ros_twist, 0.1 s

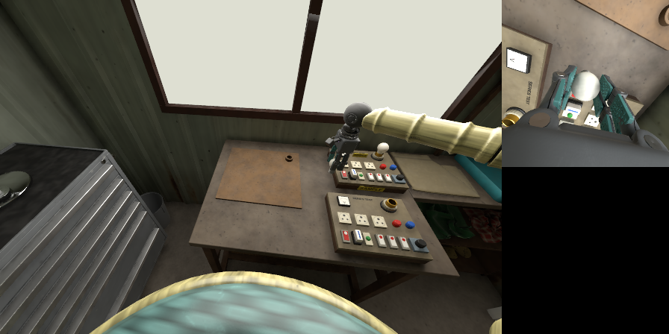R 773 -250 131, 1 1 -100, 99 13 1, 41. Base. Camera 131 13 691, 70 12 -71, 17 -99 0

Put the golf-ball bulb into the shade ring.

twist: {linear: {x: -0.142, y: -0.210, z: 0.028}, angular: {x: -0.01, y: -0.02, z: 1.77}}
gripper: {position: 0.038}
cmd_vel: {linear: {x: 0.000, y: 0.000}, angular: {z: 0.00}}
